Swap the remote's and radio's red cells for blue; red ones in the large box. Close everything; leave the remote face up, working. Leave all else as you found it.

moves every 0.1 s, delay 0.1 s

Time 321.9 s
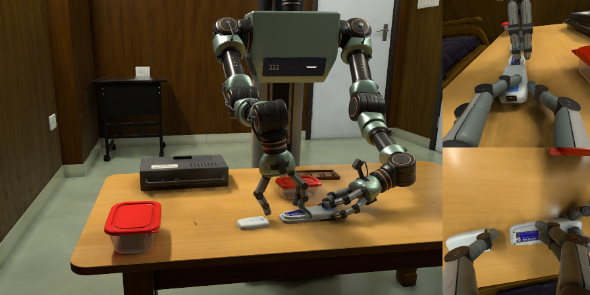C514 R541595488516599504596483522066t500460645i512539647m488546647e520539565 L572597492411534471476516596025t500526644i512501644m488466646e624546582

Rm500486499 Li500496503
Rm500485499
R497500500t500494500i500506499m500490499
R497503500
R498506500i500505500
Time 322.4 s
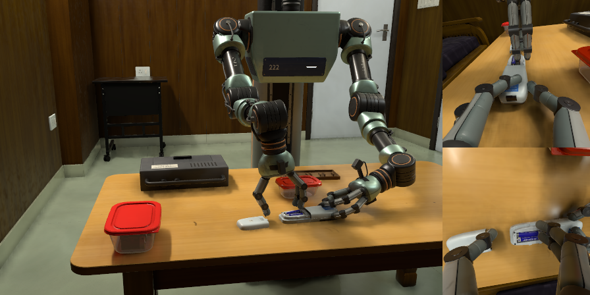C514 R541595488516599504596483522071t500456645i512543646m488546647e520539565 L572597492410534471476516596025t500525644i512501644m488466646e624546582

R501505501
R504501502
R505499502
R506499502
R506499502
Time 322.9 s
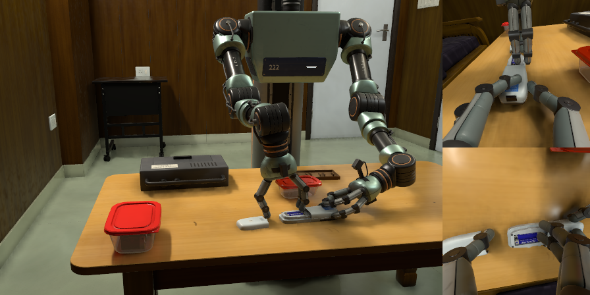C514 R543597489516599504596484522072t500454645i512545647m488542646e521539565 L572597492411534471476516596025t500526644i512501644m488466646e624546582

R507498503
R506498502m500497500
R504497502m500500501
R502496501m500503501
R502495501m500506501
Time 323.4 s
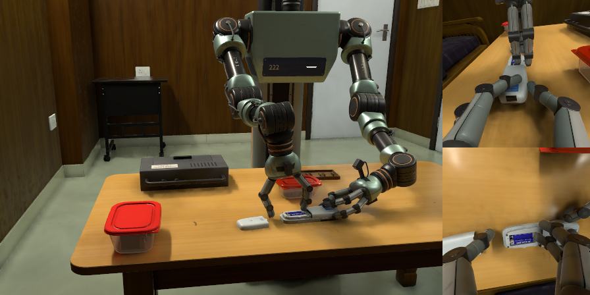C514 R546596489516599504596484522070t500454645i512545647m488538647e523539566 L573597492411534471476516596025t500526644i512501644m488466646e624546582

R503489501m500506500
R504483502m500505500
R503485502
Rm500502500
hold
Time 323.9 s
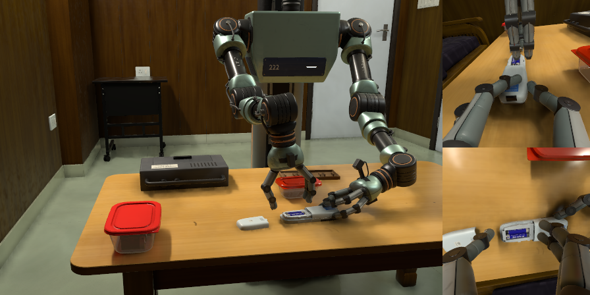C514 R547591490516599504596484521073t500454645i512545647m488544647e524539566 L573597492411534471476516596025t500526644i512501644m488466646e624546582

hold
R492499497501514502500t500505500i500495500m500495500
R484499493503528504500
R480499491504534505500t500505500i500495500
R480499491504535505500t500505500i500495500m500495500
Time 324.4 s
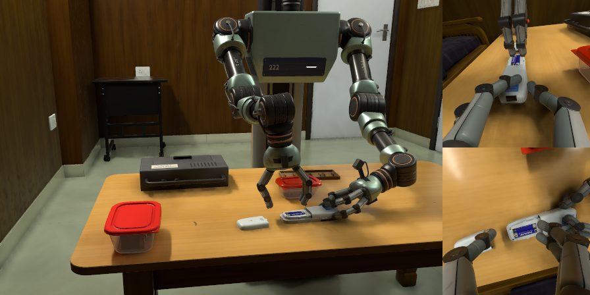C514 R542591487512599503599488491065t500459645i512541647m488540647e522538564 L573597492411534471475516596025t500526644i512501644m488466646e624546582

R481499492503535504500t500504500i500495500m500496500
R480499491502536504500i500497500
R480498491501536504500i500498500m500498500
R481499492501535504500t500504500i500497500m500497500
R481499492501535504500t500501500i500499500m500499500
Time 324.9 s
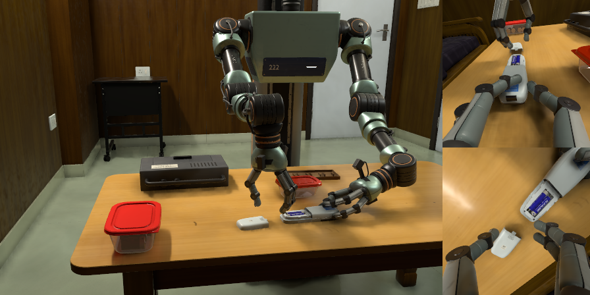C514 R532591483506600501575496434056t500463645i512537647m488536647e518535561 L573597492411534471476516596025t500526644i512501644m488466646e624546582

R481498491501535504500
R481498492500535504500
R482499493500533504500t500499500
R488499496500521502500
R496499499500508501500
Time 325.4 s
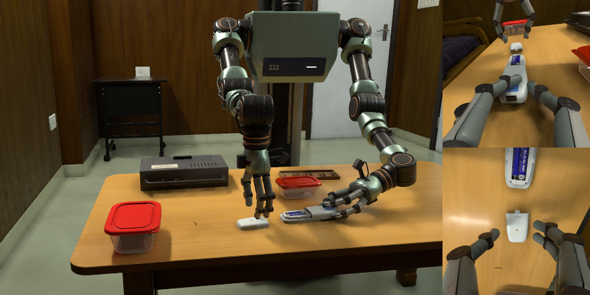C514 R523591478501600500530500404055t500463645i512536647m488536647e515530558 L573597492411534471476516596025t500526644i512501644m488466646e624546582

hold
hold
R501509500500498500500
R502519500500497500500
R502520500
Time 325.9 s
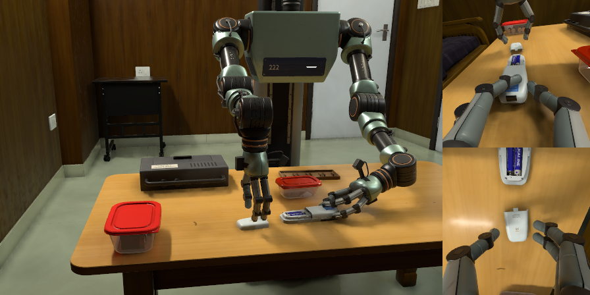C514 R523595478500600501530501405056t500463645i512536647m488536647e515529557 L573597492411534471475516596025t500526644i512501644m488466646e624546582

R501512501
R500505501
hold
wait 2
Rt500504500i500496500m500496500
Rt500505500i500495500m500495500
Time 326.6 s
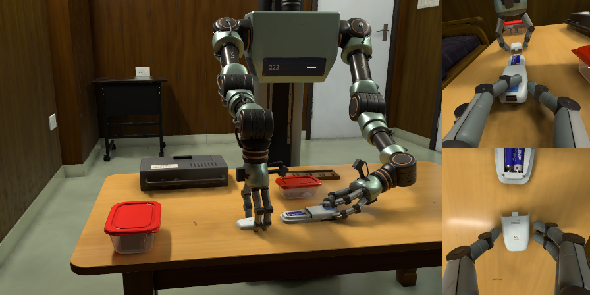C514 R523599478500600500531500405055t500464645i512536647m488535647e515528556 L573597492411534471476516596025t500526644i512501644m488466646e624546582

Rt500505500i500495500m500495500
Rt500505500i500495500m500495500
Rt500505500i500495500m500494500
Rt500499500i500494500m500498500
R500500501t500504499i500497499m500497499
Rt500509498i500495498m500494498
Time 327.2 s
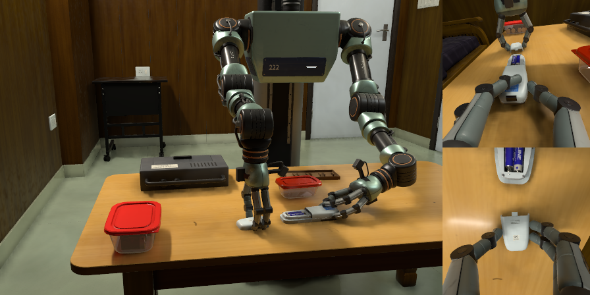C514 R523599478500600500531500405045t500467646i512529647m488529647e515528556 L573597492411534471476516596025t500526644i512501644m488466646e624546582

Rt500513497i500493498m500492498
R500500502
Rt500512497i500492498m500492498
R500501501
hold
R500500502
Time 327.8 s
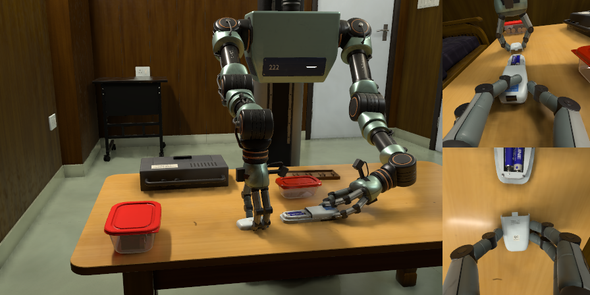C514 R523599478500600500531500405043t500469645i512529646m488529646e515528556 L573597492411534471475516596025t500526644i512501644m488466646e624546582

R500500502
hold
hold
R501493501
R503488502
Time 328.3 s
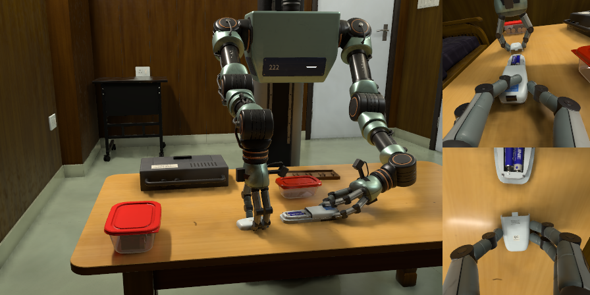C514 R523598478500600501531501405043t500470645i512529646m488529646e515528556 L573597492411534471475516596025t500526644i512501644m488466646e624546582

R515485505499501500500
R528487510500503500500
R538488513500504500500
R541489513500505500500
R542490513500505500500
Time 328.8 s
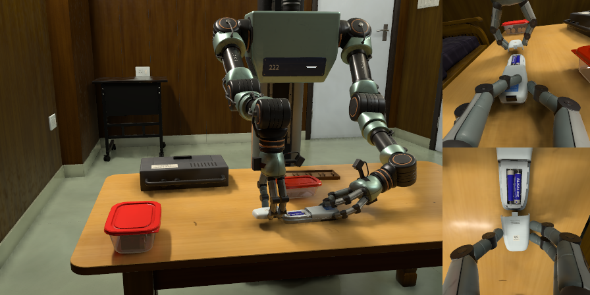C514 R537592482500600500526500403043t500470645i512529646m488529646e523533561 L573597492411534471476516596025t500526644i512501644m488466646e624546582

R541490512500504500500
R527494509
R511497505500501500500
R500499501
hold
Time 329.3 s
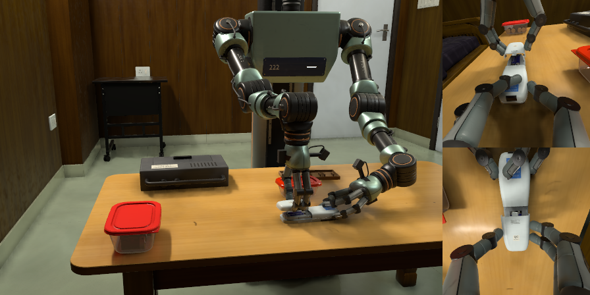C514 R548590485500600500522500402043t500470645i512529646m488529646e530533563 L573597492411534471476516596025t500526644i512501644m488466646e624546582

R499500500
R499505501500501500500
R499511501500502500500
R499513502
R500510501500500501500
R500507501
